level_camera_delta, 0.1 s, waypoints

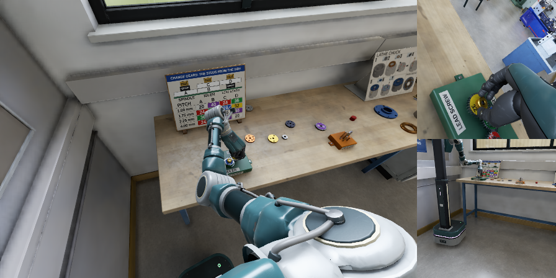R 130 666 440, 6 100 -6, 76 -8 -65, 17, tips 12 29 125, 23 60 126, 6 61 123, -10 43 56, -22 41 51. Base. Head -25 51. Camera 1601, 0 78 62, 100 0 0

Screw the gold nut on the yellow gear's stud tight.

R502498498501452500509t502496500i500509500m500508501r500499502l500499501 B500500500
